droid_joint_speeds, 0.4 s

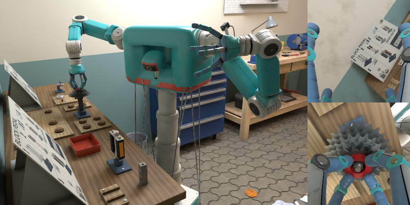R joints 44 104 -57 139 89 -69 -38, 276 -395 1028, 1 0 -100, 4 100 0, 27, tips 0 -20 121, 21 0 121, 0 20 122, -22 0 122. L joints 8 44 43 125 -70 75 -115, 370 369 1286, 63 -78 -7, -78 -62 -5, 126, tips 0 73 123, 73 0 123, 0 -73 123, -73 0 123. Torso joints 544. Base. Camera 1057 740 1397, -74 -58 -34, -61 79 -2

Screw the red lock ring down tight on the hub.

[-0.05, 0.00, 0.05, 0.01, -0.01, 0.00, 1.95, 0.90, 0.000, 0.000, 0.000, 0.000, 0.000, 0.000, 0.000, 0.000, 0.000, 0.000, 0.000, 0.000, 0.00, 0.00, 0.00, 0.00, 0.00, 0.00, 0.00, 0.00, 0.000, 0.000, 0.000, 0.000, 0.000, 0.000, 0.000, 0.000, 0.000, 0.000, 0.000, 0.000, 0.000, 0.000, 0.000, 0.000]
